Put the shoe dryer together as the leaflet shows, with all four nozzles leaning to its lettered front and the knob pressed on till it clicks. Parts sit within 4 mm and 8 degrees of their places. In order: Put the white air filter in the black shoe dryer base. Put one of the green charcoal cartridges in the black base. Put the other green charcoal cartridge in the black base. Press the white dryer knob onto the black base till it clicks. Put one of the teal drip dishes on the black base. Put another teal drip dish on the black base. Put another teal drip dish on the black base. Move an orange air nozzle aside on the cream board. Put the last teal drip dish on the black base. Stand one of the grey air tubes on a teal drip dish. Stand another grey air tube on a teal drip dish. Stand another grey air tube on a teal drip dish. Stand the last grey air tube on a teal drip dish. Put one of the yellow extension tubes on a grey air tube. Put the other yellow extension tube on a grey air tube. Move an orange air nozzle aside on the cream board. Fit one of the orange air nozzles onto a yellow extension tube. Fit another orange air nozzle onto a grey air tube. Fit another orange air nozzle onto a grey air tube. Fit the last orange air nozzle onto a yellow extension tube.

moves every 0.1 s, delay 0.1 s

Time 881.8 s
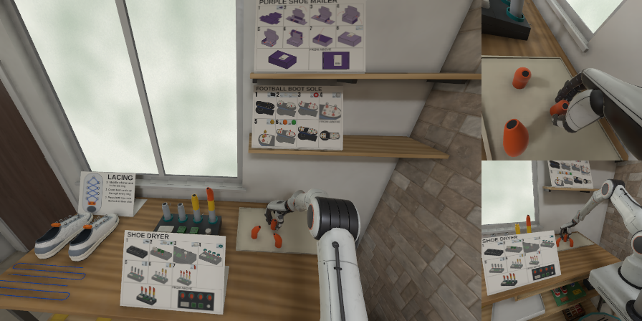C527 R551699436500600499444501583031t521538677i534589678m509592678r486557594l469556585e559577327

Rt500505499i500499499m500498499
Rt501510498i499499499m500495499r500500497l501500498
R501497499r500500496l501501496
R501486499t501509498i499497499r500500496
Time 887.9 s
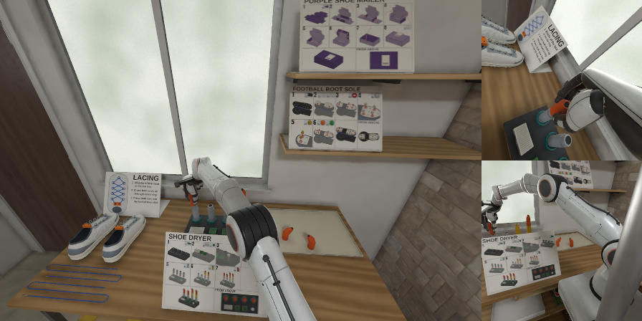C527 R437654436499600501442499582026t521541676i534587678m509590677r486561579l469560572e510579321

R502498501t500512498i499496499m500492497
Rt500508498i499497499m500493497
R502499500501501500500
R502499499t501509498
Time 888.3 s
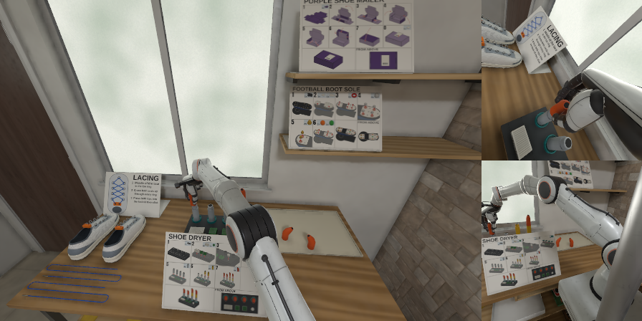C527 R437655438498600502442497582027t521540677i534587678m509590677r486561579l469560572e510579321

hold
hold
hold
hold
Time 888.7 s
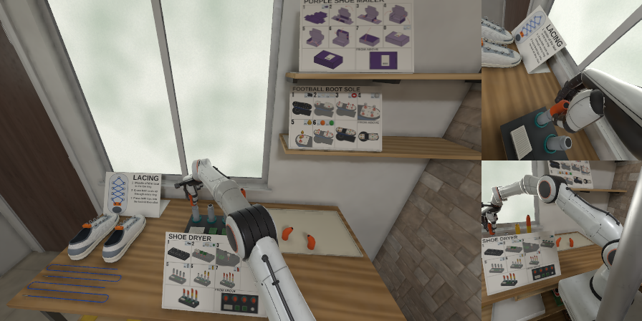C527 R437655438498600502443497582027t522540677i534587677m509590677r486561579l469560572e510579321

hold
R501498499
hold
R502498499
hold
R501498499
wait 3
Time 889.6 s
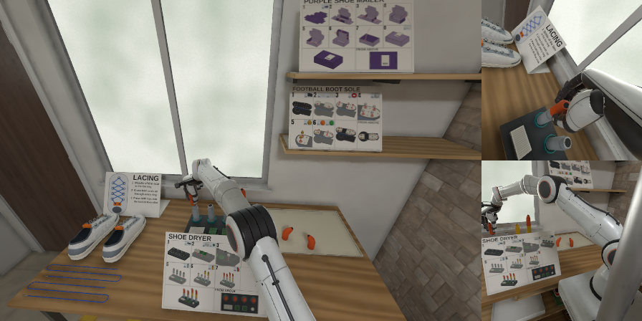C527 R437655438498600502443497582027t522540677i534587677m509590677r486561579l469560572e510579321

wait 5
R501499499500499500500
R502501500500498499500
R502503501500498499500
R502504501
R501504500500499500500
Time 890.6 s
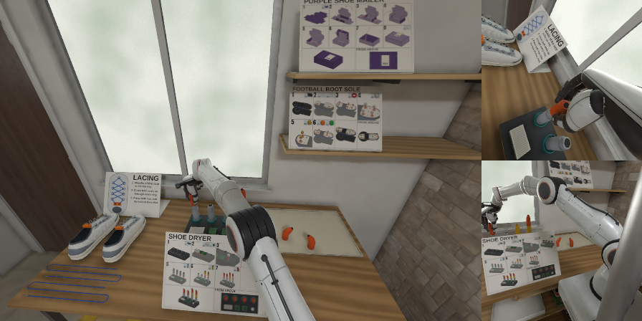C527 R437656439499600502441498581027t522540677i534587677m509590677r486561579l469560572e509581322

R501503500
R501503499
R501504499
R501504499
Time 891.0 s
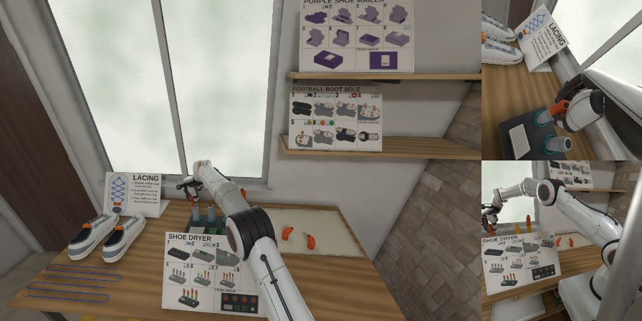C527 R437658439499600502440498580027t522540677i534587677m509590677r486561579l469560572e509582322

R501504499
R501504499
R501504498
R501504498
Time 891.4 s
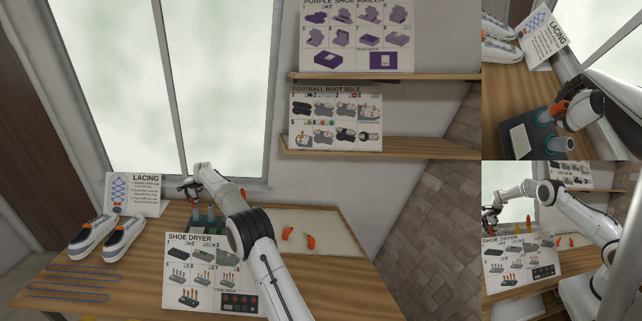C527 R437660439499600502440498580027t522540677i534587677m509590677r486561579l469560572e509582323

R501503499
R501503499
hold
hold
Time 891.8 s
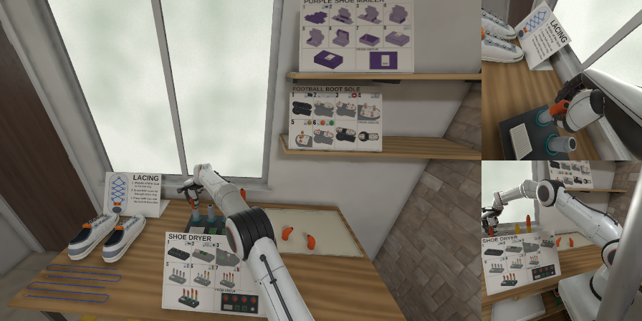C527 R437662439499600502440498580027t522540677i534587677m509590677r486561579l469560572e509583323

hold
Rt499510498i499498500
Rt499508498m500495498
Rt500502500i500499500m500498500
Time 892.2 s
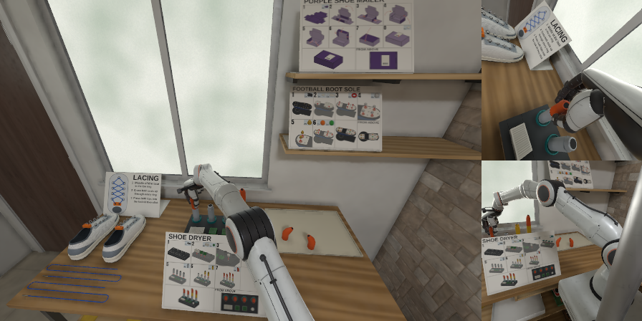C527 R437662439499600502440498580027t521540677i534587678m509590677r486561579l469560572e509583323

Rt500499500i500500499m500501500
Rt501498500i500501500
Rt500498500i500502500m500502500
Rt500498500i500503500m500502500
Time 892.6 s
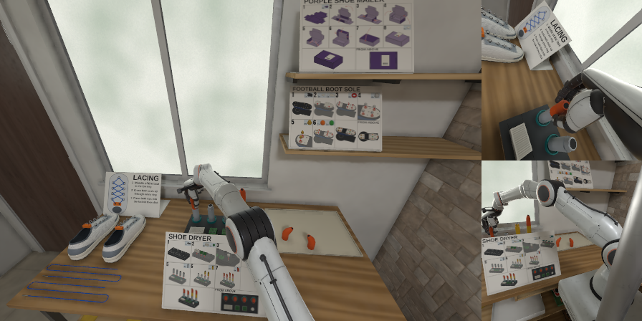C527 R437662439499600502440498580030t521538677i534588678m509591678r486561579l469560572e509583323

Rt500495500i500508500m500506500r500499502l500499502
Rt500490500i500513500m500511500l501496504
R501496498i500513500m500511500r500497508l500498506
R501486495r500498505l501498508
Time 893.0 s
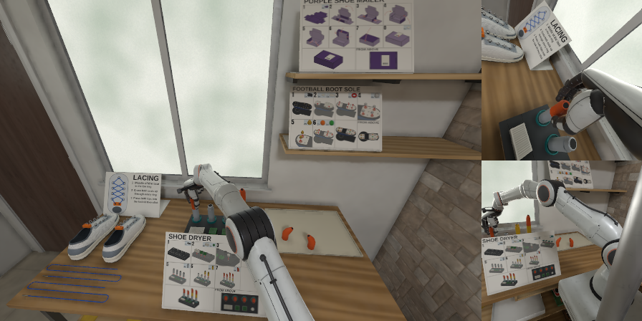C527 R437662439499600502440498580044t521532677i534597678m509598678r486560581l469558574e509583323

R501473491r500496506l501499506
R500458486r500498505l501499505
R501450482
R503447479500499499500r500500503l501500502
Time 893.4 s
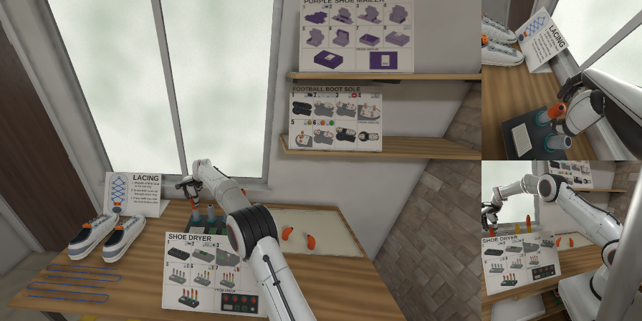C527 R437650435499600503441497580057t521527677i534605678m509605678r486556590l469556583e511573317

R508453476500498499500r500501502
R516467473499497499500r500501502
R525480471499495500500r500501502
R535495468499493500500
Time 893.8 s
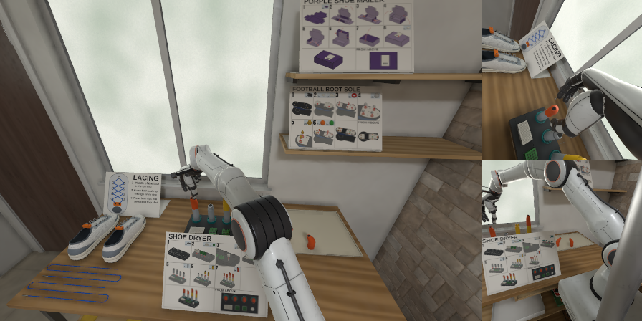C527 R442633425499600503438497578057t521527677i534605678m509605678r486557593l470556584e517559307

R543506465499491499500
R547514463498488499500
R550517462498486499500
R551518463498486499500
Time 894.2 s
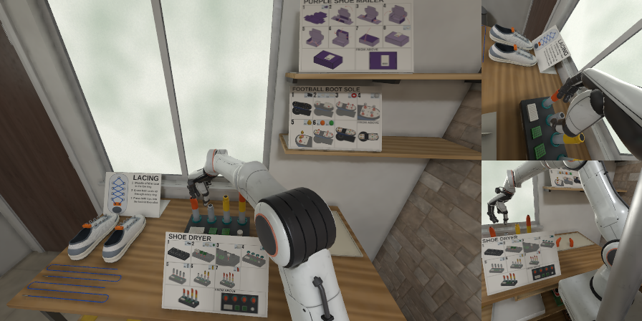C527 R457635412499600504429497570057t521527677i534605678m509605678r486557594l470556584e526549298

R550518465498486499500
R553519468497486499500
R556520472497486499500
R557520479498486499500
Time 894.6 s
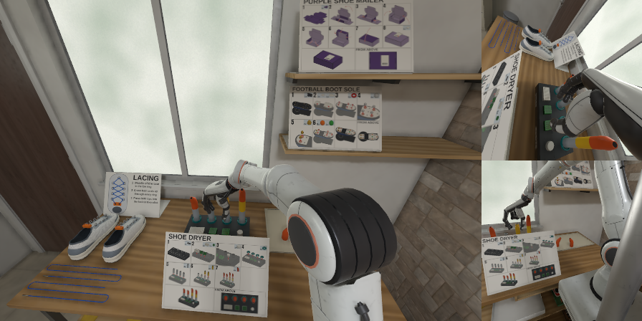C527 R482644396499600503414498551057t521527677i534605678m509605678r486557594l470556584e538542288

R558520485498486499500
R561521492497486499500
R561520499497486499500
R562520506498486498500
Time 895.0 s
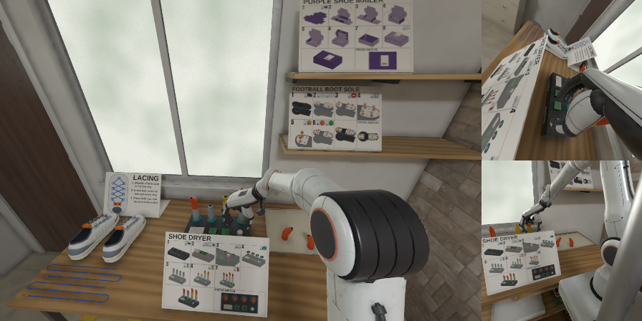C527 R503651391499600503406498535057t521527677i534605678m509605678r486557594l470556584e543543290

R560519512498486498500
R559518517498486499500
R558518521498486499500
R558518523498486499500
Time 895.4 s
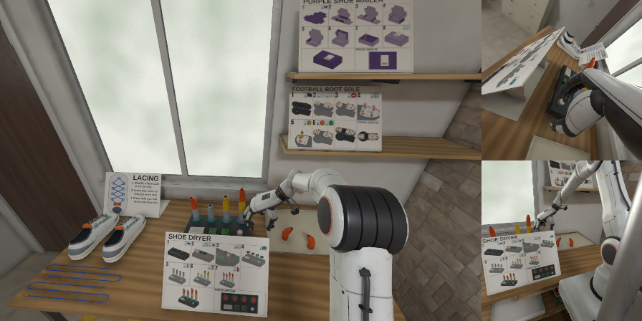C527 R532660397499600501401499511057t521527677i534605678m509605678r486557594l470556584e554554307

R557518524499487499500
R557517524499488498500
R556517523499489498500
R550517520500492499500
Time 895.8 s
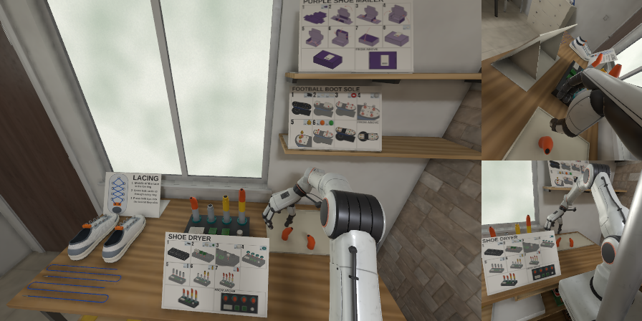C527 R555667408499600500400499492057t521527677i534605678m509605678r486557594l470556584e565572323

R541517517500495499500
R528516511
R516514506
R507508502
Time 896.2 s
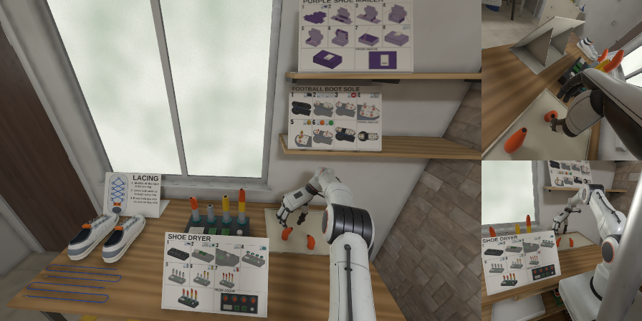C527 R569673413499600499401499486057t521527677i534605678m509605678r486557594l470556584e570585328

hold
hold
hold
hold
